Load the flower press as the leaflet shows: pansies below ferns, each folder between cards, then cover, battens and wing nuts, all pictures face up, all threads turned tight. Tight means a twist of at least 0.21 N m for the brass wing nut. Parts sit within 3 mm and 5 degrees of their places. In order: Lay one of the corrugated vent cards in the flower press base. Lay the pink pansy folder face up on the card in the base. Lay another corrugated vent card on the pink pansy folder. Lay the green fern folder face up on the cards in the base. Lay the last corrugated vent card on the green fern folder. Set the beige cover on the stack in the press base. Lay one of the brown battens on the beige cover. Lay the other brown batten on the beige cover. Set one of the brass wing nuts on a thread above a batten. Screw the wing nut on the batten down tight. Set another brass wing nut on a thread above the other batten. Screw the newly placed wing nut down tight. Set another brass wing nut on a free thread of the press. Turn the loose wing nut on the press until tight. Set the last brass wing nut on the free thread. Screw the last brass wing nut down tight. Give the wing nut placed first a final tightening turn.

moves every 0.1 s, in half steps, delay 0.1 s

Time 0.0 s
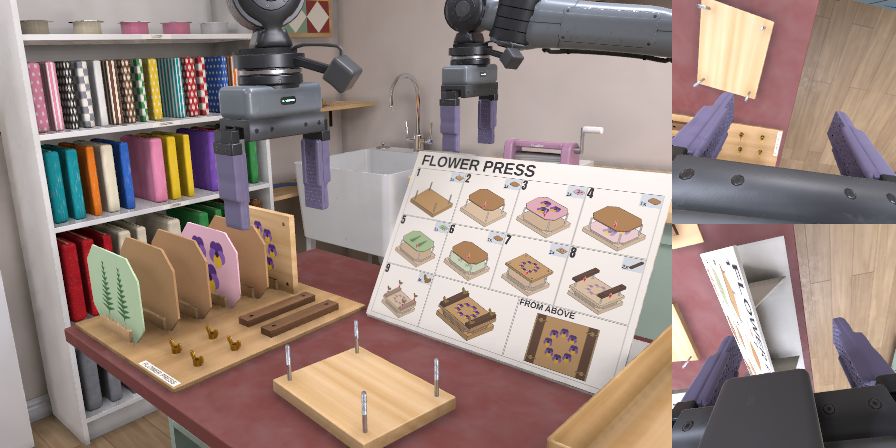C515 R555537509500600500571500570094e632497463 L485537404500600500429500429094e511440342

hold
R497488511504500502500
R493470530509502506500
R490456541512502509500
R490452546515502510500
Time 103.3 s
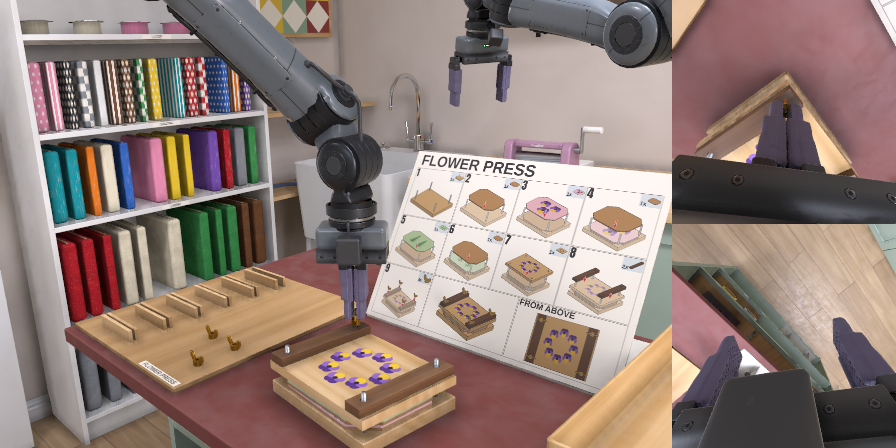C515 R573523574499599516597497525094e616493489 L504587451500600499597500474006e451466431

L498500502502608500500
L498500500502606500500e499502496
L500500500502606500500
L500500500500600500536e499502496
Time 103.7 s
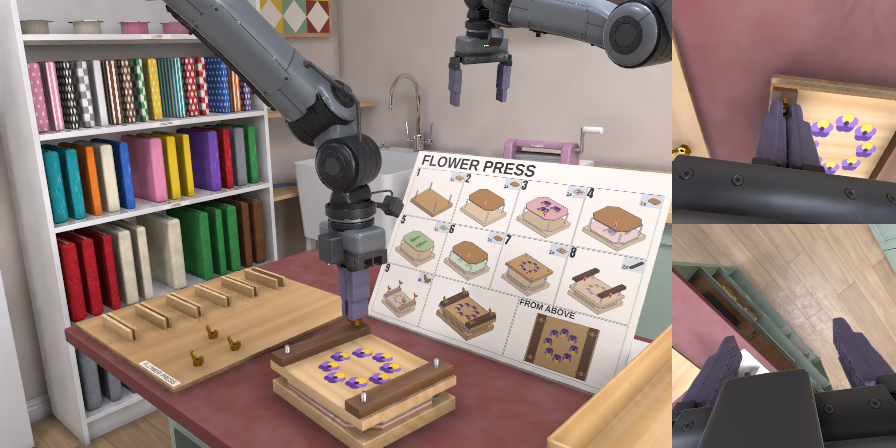C515 R573523574499599516597497525094e616494489 L504587451501600500548499412006e451466431

L500500500500562500500
L500500500500520500500
L500500500500504500500
hold
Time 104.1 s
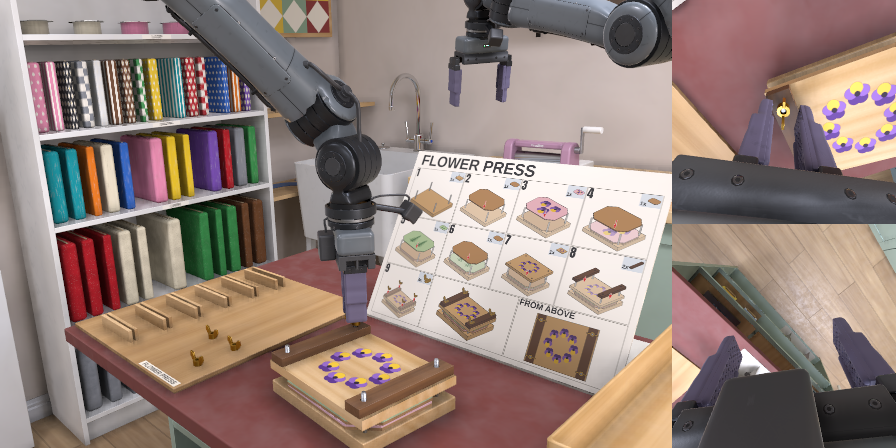C515 R573523574499599516597497525094e616493489 L504587451500600500512500401031e451466430

hold
L500500500500492500500
L500500502500452500500
L500500500500412500500
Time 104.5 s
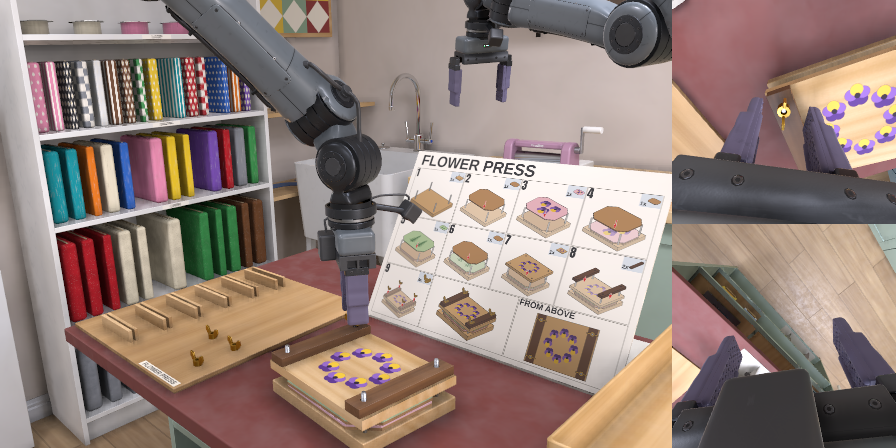C515 R573523574499599516597497525094e616493489 L504587451500600500519500402042e451466430

L500500498498396500500
L500500500500392500500
L500500500500390500500
L500500498500390500500
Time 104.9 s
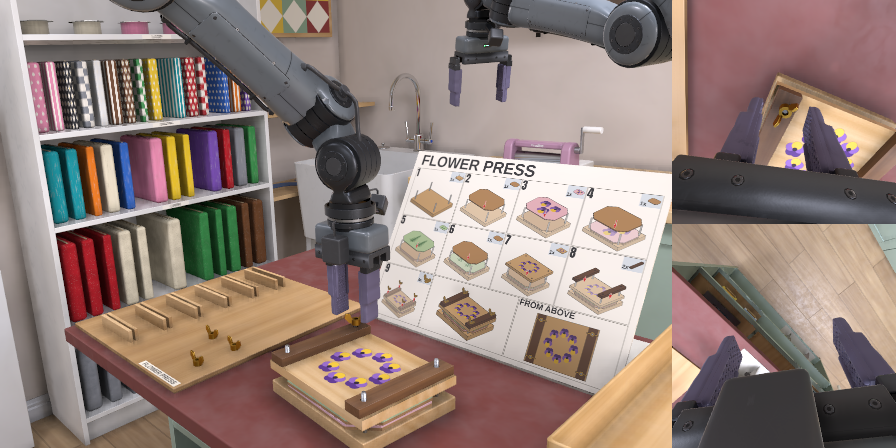C515 R573523574499599516597497525094e616493489 L504587451501600500583499445042e450469425

L500500500500390500500e502512486
L500500500498392500500
L500500502498392500500
L500500500500390500500
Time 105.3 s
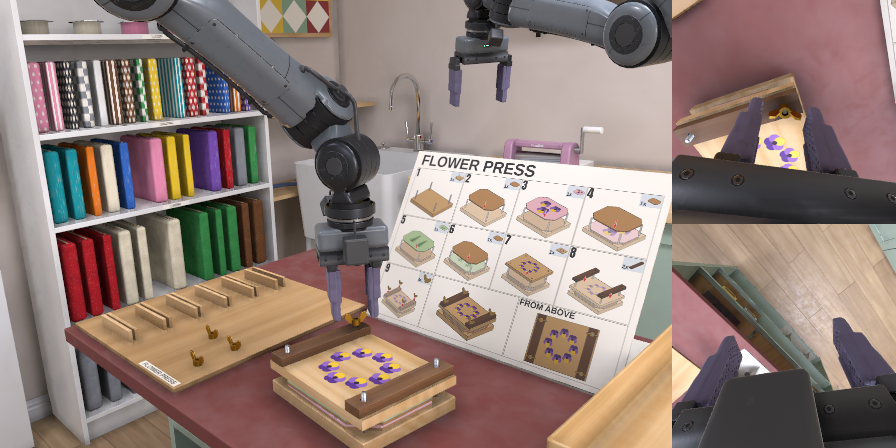C515 R573523574499599516597497525094e616493489 L504587451501600499597499525042e450472421

L500500500500390502500
L500500500498390502500e500510488
L502500500500392500500
L500500500500392500500
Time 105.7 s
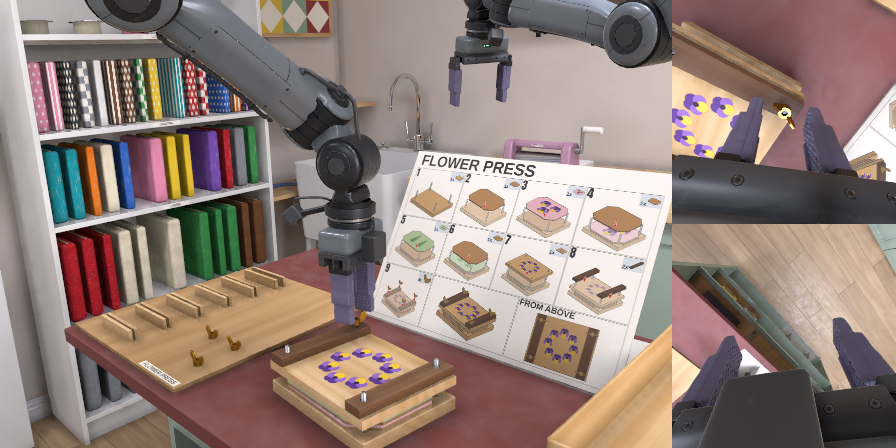C515 R573523574499599516597497525094e616493489 L504586451500600500537500593042e451475416

L500502498498392500500
L500500500498390500500
L500500502500390500500e502508490
L500500500500390500500
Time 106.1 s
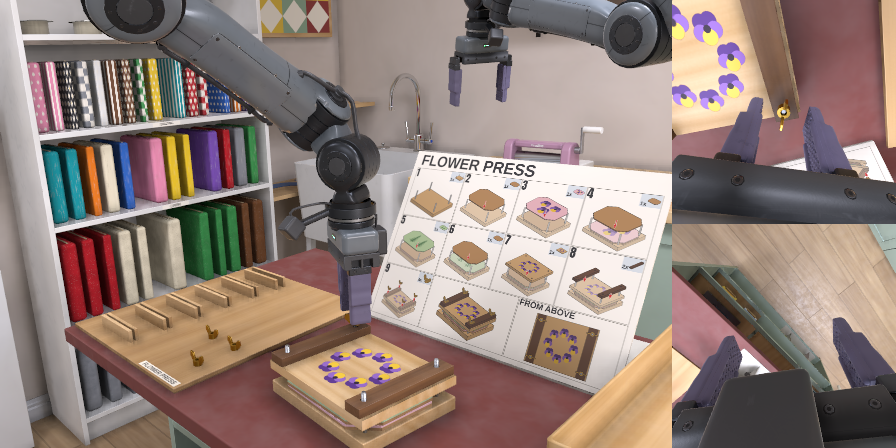C515 R573523574499599516597497525094e616493489 L504587451501600499465501594042e451478413

L500500500500390500500
L500500498498392500500
L500500500498392500500
L500500502500392500500e505510491
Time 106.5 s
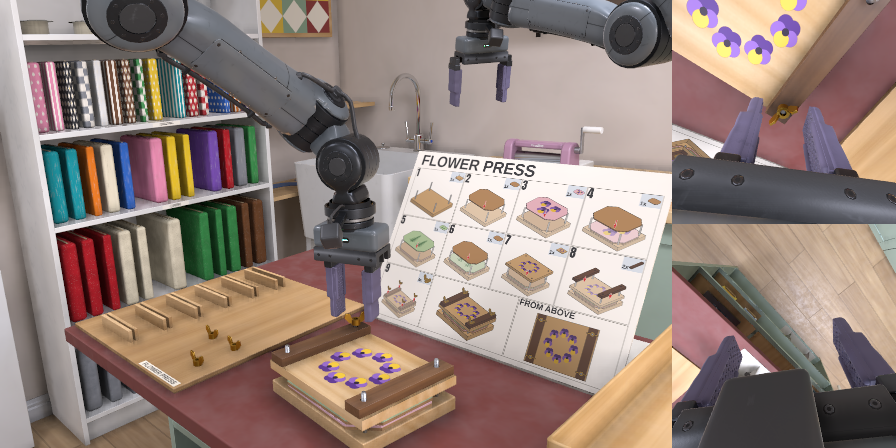C515 R573523574499599516597497525094e616494489 L504587451501600499407501537042e452480410

L500500500500390500500
L500500500500390500500
L500500500498392500500
L500500500498398500466
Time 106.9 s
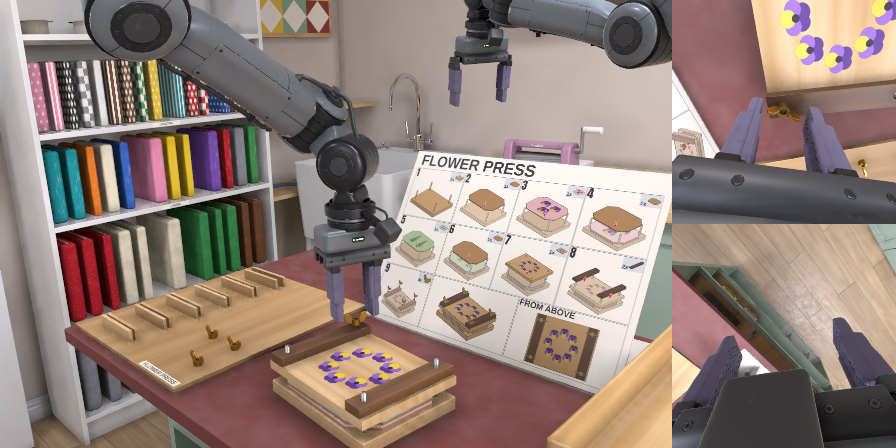C515 R573523574499599516597497525094e616494489 L504587451501600500411501455042e453482407

L500500500500426500500
L500500500500458500500
L500500500500472500500e500498502
L500500500500474500500
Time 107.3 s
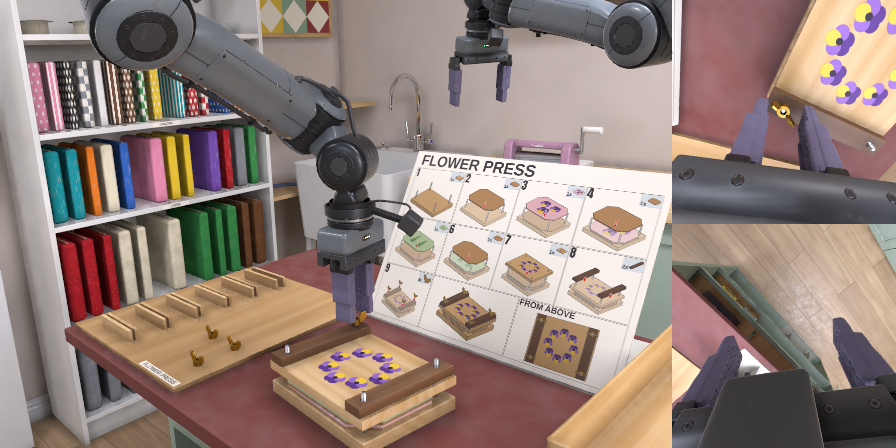C515 R573523574499599516597497525094e616494489 L504587451501600500442500418026e454484404

L500500500500474500500
L504500501500474500500e516526473
L503500504500474500500e538552444
L502502498500474500500e550562432
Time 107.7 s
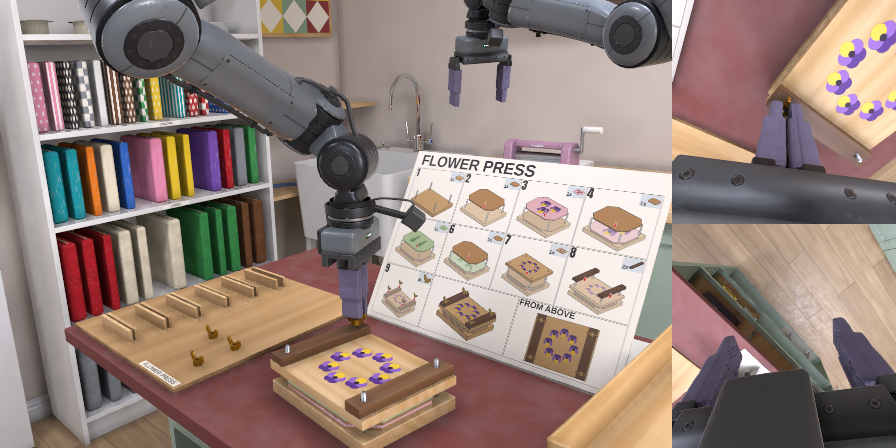C515 R573523574499599516597497525094e616494489 L504586452501600500460500408006e455486402

L500502498500482500500e539542452
L498500498
L496500503500500502500
hold
